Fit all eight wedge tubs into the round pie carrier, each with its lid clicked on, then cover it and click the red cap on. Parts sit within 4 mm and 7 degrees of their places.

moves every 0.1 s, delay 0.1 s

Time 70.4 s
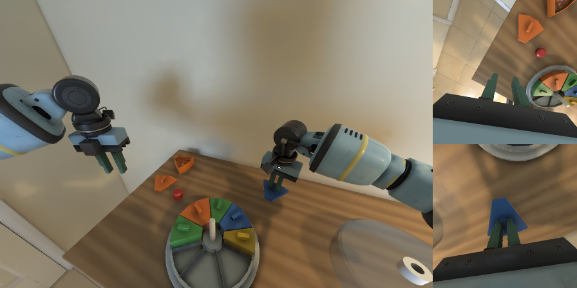C531 R550596336499600500422499563011e599548281 L423568327501600500600499500031e369540278

R548485460499528500500
R548487460500529500500
R548488460500530500500
R548489460499531500500
R548491460499531500500e532494450
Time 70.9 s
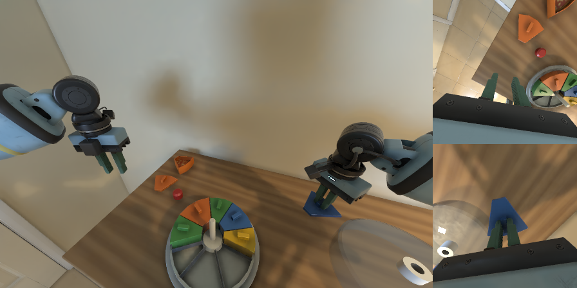C531 R576589315499600501466499594011e624546260 L423568327501600500600499500031e369540278

R549493459500532500500e529494445
R548494459500532500500
R548494460499531500500
R548497460499530500500
R549498459500530500500
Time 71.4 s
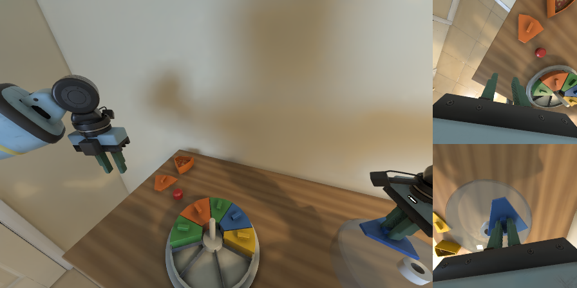C531 R602585293500600501524499597011e639544230 L423568326501600500600499500031e369539278

R548499459500529500500
R548500459499528500500
R548502460499526500500
R549504460500524500500
R548506460500522499500e492503454
